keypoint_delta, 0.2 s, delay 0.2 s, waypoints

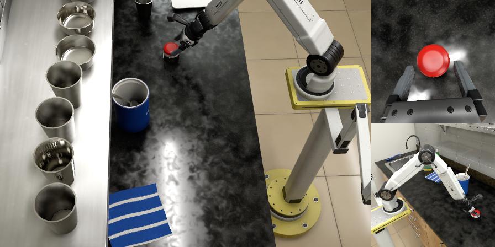R 14 1401 1235, -58 81 8, 14 0 99, 66. Camera 1476, 3 84 54, 100 -4 0

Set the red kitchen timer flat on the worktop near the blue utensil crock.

R488545503500499497498499498
